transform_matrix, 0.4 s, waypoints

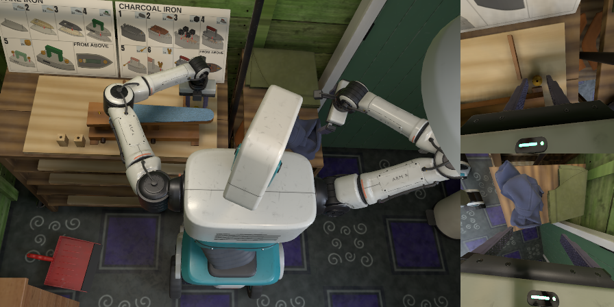R 387 -301 272, 34 -6 -94, 90 -29 34, 128. L 513 135 43, 0 0 -100, 0 -100 0, 50. Base. Camera -300 158 1425, 41 -10 -91, -1 -99 11
right matrix: 0.290 0.896 0.337 0.387 0.956 -0.287 -0.061 -0.301 0.042 0.340 -0.940 0.272; gripper: 0.128
left matrix: 1.000 0.004 0.001 0.513 0.004 -1.000 -0.003 0.135 0.001 0.003 -1.000 0.043; gripper: 0.050
base: 0.000 0.000 0.000

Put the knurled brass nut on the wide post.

left matrix: 1.000 0.003 0.003 0.513 0.003 -1.000 -0.004 0.135 0.003 0.004 -1.000 0.036
